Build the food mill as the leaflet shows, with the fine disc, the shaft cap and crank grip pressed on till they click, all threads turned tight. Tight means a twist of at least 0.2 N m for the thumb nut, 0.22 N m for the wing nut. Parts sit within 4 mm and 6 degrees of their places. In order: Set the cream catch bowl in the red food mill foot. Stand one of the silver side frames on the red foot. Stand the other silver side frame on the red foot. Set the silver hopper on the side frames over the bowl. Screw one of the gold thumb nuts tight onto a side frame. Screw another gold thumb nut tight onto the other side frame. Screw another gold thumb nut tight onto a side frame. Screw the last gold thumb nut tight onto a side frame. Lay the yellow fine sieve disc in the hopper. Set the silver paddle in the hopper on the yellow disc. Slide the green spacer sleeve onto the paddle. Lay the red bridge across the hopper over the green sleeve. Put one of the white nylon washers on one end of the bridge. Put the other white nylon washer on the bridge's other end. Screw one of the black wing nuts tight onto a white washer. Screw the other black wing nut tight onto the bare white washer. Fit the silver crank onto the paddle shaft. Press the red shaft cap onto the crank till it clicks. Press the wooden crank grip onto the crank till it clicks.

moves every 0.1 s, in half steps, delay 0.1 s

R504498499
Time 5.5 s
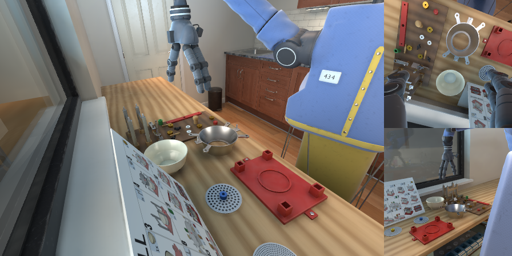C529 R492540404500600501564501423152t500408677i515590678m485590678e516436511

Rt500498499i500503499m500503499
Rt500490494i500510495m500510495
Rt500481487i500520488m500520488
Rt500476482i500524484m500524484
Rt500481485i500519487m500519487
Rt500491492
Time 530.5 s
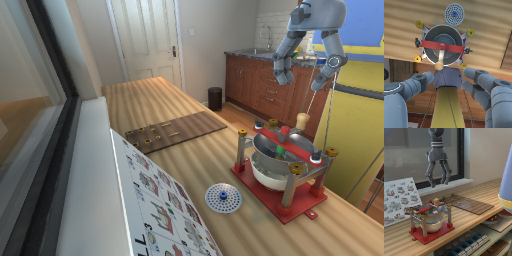C529 R567534367500600500451500587059t500459676i515540678m485540678e508407446

hold
hold
hold
hold
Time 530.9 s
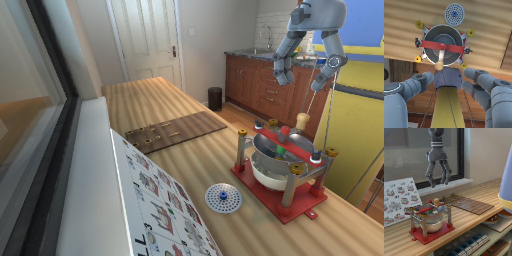C529 R567534367500600500451500587059t500459676i515540678m485540678e508407446

done
